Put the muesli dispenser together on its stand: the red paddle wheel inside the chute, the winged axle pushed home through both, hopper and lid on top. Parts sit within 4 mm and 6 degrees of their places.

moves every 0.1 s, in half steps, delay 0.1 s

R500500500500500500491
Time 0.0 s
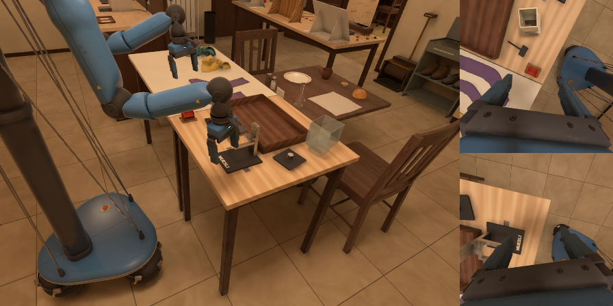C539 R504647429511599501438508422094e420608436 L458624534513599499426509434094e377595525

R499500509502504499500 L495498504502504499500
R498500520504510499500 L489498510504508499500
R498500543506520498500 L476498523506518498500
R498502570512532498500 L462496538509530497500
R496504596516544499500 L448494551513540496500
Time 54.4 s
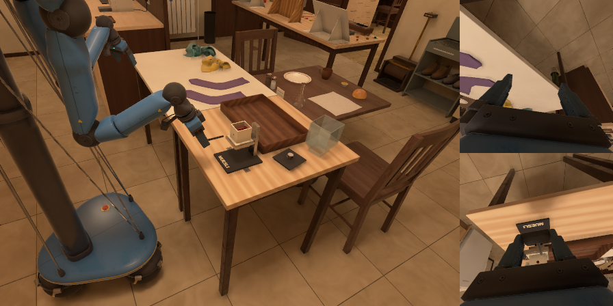C539 R484656458537591520453499588053e390638437 L369647613517591539409500541094e332638529

R536496501500500500500
R526498508
R513498506
R503498501499500498500
hold
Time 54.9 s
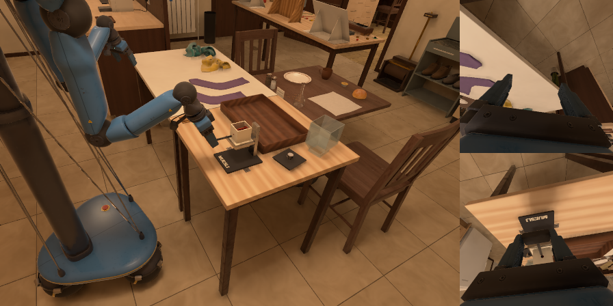C539 R491655458537591520453500588053e399638438 L369647613517591539409500541094e332638529

hold
R503498503503500501500
R508496506
R511496507503500501500
R513498508
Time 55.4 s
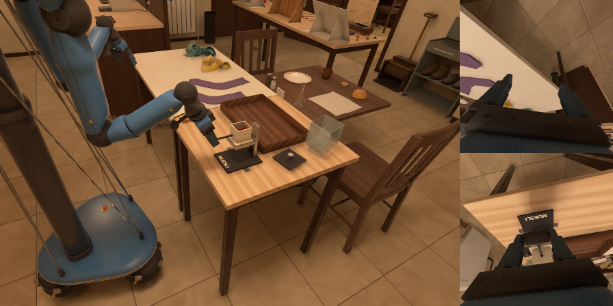C539 R492655459536591521452498588053e400638439 L369647613517591539409500541094e332638529

R518500511
R525500513
R530500515
R536498520
R539498521
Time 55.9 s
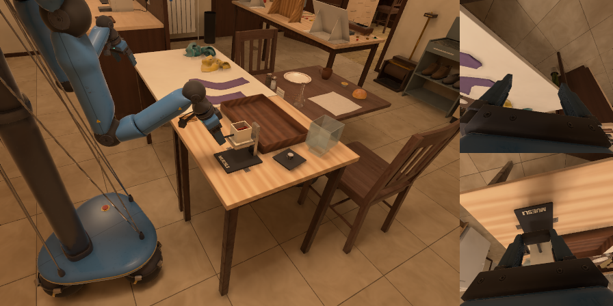C539 R499655463536591522452498588053e406638439 L369647613517591539409500541094e332638529

R536500520
R530500515502500499500
R523498511503500501500
R517498507503500501500
R515500506503500501500
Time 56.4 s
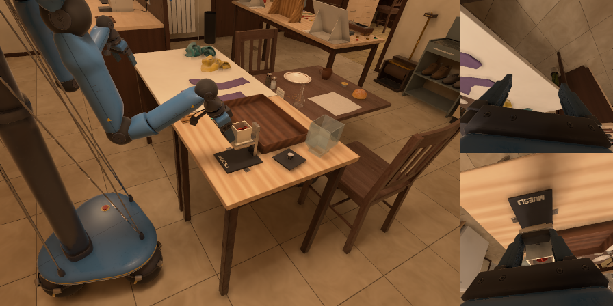C539 R507655467535591523452497588053e415637441 L369647613517591539409500541094e332638529

R507500502503500501500
hold
hold
hold
R500500500500500500519
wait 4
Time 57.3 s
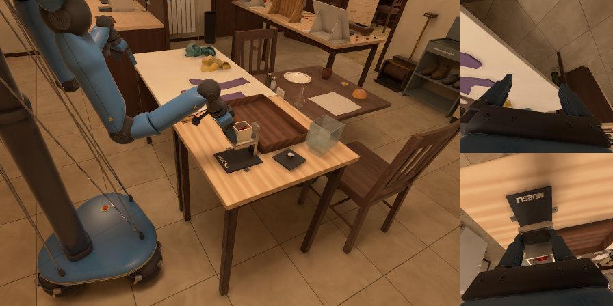C539 R508655467535591524452495588053e417636442 L369647613517591539409500541094e332638529

hold
hold
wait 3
R495488497
R490472495
R482448491499500498500
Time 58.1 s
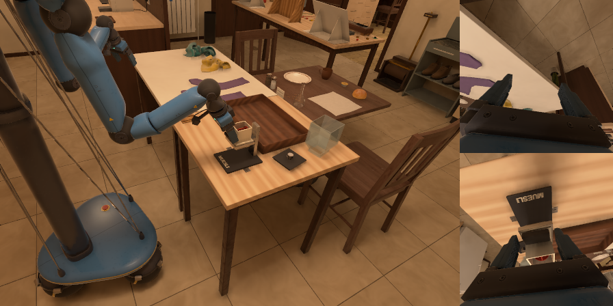C539 R508654467535591524452495588072e417636442 L369647613517591539409500541094e332638529

R479426488499500496500
R491416491495502491500
R506418498491504486500
R514440504491504486500
R516466505492502490500
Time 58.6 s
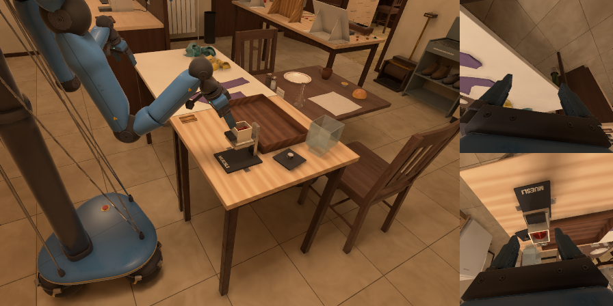C539 R505635465542589520454502589072e422635443 L369647613517591539409500541094e332638529

R509484503496502493500
hold
R500500500
R500500500
hold
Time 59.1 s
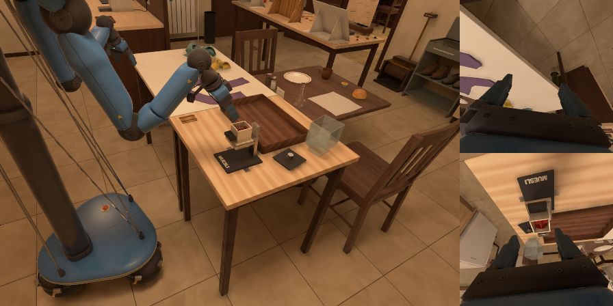C539 R508630466547587516455507589072e424635444 L369647613517591539409500541094e332638529

B499496503
B498489509
B497481515
B495474520
B494467525
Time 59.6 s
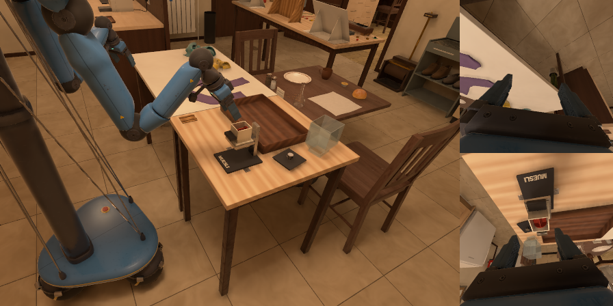C539 R510630467547587517453508588072e427635442 L367647610516591539408500539094e332638525

B493461530
B492456535
B492453538
B492450539
B492449540
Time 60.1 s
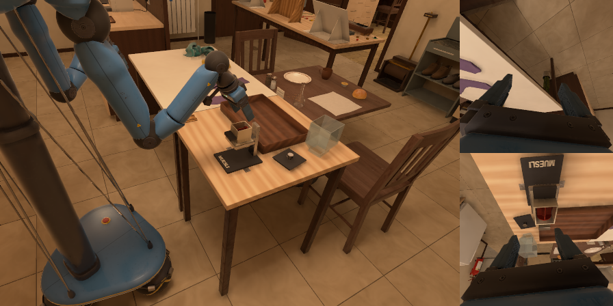C539 R521630467544587523443507582072e442635433 L362647592511591541404500527094e338638504

B492448540
B492449540
B492452538
B492456535
B493460532
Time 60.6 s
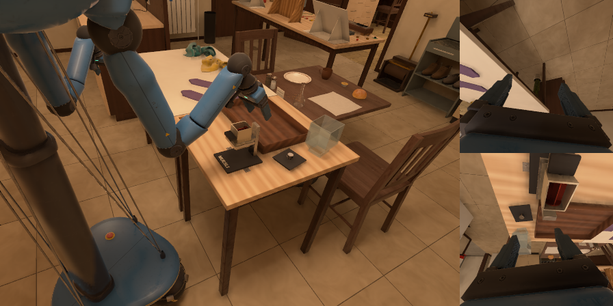C539 R536630470540587530431507572072e462635424 L359646569505591542401500512094e348638478

B494465528
B495471522
B496478517
B497486511
B499494505
